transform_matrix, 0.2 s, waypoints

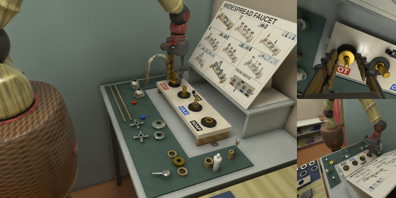R 608 338 92, -1 0 -100, 61 -80 -1, 44. Camera 398 -597 599, 8 83 -55, 100 -10 -1
matrix: 0.796 0.606 -0.015 0.608 0.606 -0.796 -0.002 0.338 -0.013 -0.008 -1.000 0.092; gripper: 0.044

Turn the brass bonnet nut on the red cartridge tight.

matrix: 0.434 0.901 -0.015 0.608 0.901 -0.434 -0.001 0.338 -0.007 -0.013 -1.000 0.092
